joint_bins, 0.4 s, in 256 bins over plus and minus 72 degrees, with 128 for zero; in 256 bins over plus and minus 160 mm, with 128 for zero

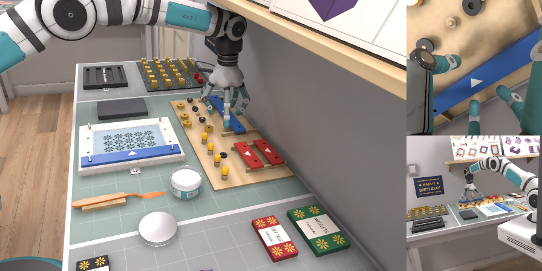R joints 4 55 49 0 74 15, 784 -48 29, 4 -1 -100, 95 -31 4, 70, tips 0 -42 146, 112 -36 130, 25 35 146, -26 35 146, -111 -36 130. Torso joints 505. Base. Camera 230 -668 462, 51 66 -55, 81 -58 6

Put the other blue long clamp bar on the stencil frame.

128 131 123 127 130 128 87 128 134 128 128 128 128 124 123 128 131 123 128 128 128 128 128 128 128 128
